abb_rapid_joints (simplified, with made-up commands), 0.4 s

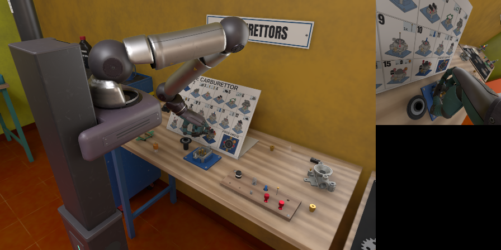R joints 31 83 45 123 50 -82 -23, 411 2 83, 0 0 -100, 62 -79 0, 19, tips 17 23 107, 17 70 108, 6 45 62, -10 42 56, -22 42 51. Torso joints 912. Base. Camera -316 -592 657, 66 58 -48, 65 -76 -2
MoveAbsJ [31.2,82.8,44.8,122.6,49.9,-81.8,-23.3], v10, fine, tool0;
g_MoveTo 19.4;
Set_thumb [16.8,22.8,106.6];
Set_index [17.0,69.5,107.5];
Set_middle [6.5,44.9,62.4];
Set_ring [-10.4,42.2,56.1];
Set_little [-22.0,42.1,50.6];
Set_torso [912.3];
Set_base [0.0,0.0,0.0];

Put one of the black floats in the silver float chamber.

MoveAbsJ [36.1,84.6,47.1,118.3,59.1,-85.4,-16.2], v100, fine, tool0;
g_MoveTo 4.2;
Set_thumb [16.6,26.6,105.2];
Set_index [17.2,64.5,106.0];
Set_middle [6.5,44.9,62.3];
Set_ring [-10.6,42.4,56.0];
Set_little [-21.6,42.1,50.4];
